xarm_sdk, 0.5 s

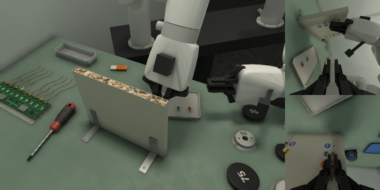R 642 -386 947, 29 -34 -89, 66 74 -6, 7. L 593 -218 917, -21 -98 0, -17 4 98, 10. Camera 997 -475 1339, -70 10 -71, 20 98 -6
right.set_servo_cartesian([642.2, -386.0, 947.0, -175.9, 26.4, 140.1])
right.set_gripper_position(64)
left.set_servo_cartesian([593.3, -217.8, 917.2, 89.9, -10.1, -12.2])
left.set_gripper_position(95)

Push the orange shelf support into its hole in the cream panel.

right.set_servo_cartesian([648.6, -391.3, 947.0, -176.0, 26.4, 140.2])
right.set_gripper_position(0)
left.set_servo_cartesian([593.4, -217.9, 917.1, 89.8, -10.1, -12.2])
